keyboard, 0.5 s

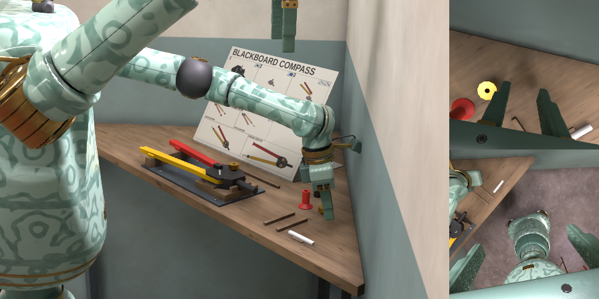R 100 218 1172, 0 100 0, 8 0 -100, 110. L 230 631 1364, 21 98 -1, -10 1 -99, 36. Base. Camera 662, 0 34 94, 100 0 0

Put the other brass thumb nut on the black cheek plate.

L> a6 r25 w44
